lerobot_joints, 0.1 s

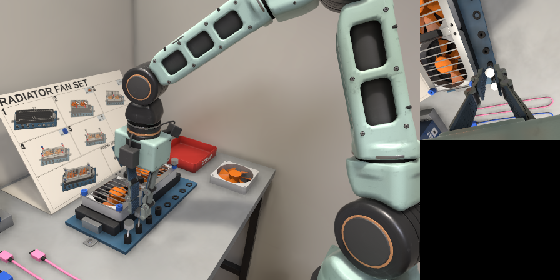R joints 22 20 37 114 -17 47 -75, 467 76 83, 6 1 -100, -98 -17 -6, 19. Torso joints 235. Base. Camera 54 441 505, 51 -75 -42, -80 -59 9
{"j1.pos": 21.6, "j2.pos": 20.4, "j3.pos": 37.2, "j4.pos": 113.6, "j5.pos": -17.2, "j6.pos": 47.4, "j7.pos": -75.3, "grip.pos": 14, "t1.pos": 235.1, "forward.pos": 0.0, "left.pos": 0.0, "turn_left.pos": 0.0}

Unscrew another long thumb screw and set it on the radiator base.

{"j1.pos": 21.3, "j2.pos": 20.9, "j3.pos": 36.9, "j4.pos": 114.0, "j5.pos": -17.7, "j6.pos": 46.6, "j7.pos": -74.9, "grip.pos": 8, "t1.pos": 235.1, "forward.pos": 0.0, "left.pos": 0.0, "turn_left.pos": 0.0}
